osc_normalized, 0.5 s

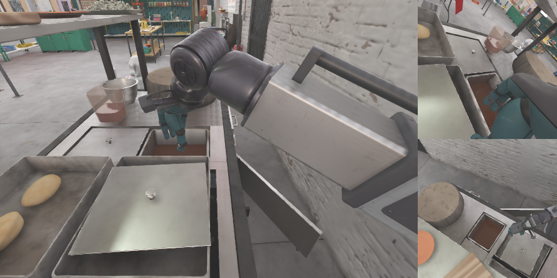R 446 556 1178, 0 -1 -100, 86 51 0, 49, tips 15 16 122, 21 80 123, 4 79 123, -12 80 120, -28 81 107. Camera 65 493 1443, 82 -5 -57, -6 -100 -1

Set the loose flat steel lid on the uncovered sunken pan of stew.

[-0.413, 0.295, -0.341, 0.010, 0.007, 0.283, 0.03, 0.001, -0.010, 0.002, 0.000, -0.018, 0.000, 0.000, -0.005, 0.000, 0.000, 0.000, 0.000, -0.001, 0.000, -0.001]
